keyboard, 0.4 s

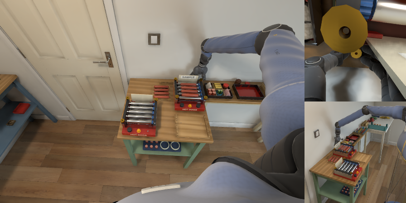R 376 842 897, -5 100 3, -100 -5 0, 27, tips 0 -26 177, 15 24 178, -15 24 178. Base. Head -19 51. Camera 866, 0 78 63, 100 0 0

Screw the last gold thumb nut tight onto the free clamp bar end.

> x11 thumb 0 8 0 index 0 -7 0 middle 0 -5 1
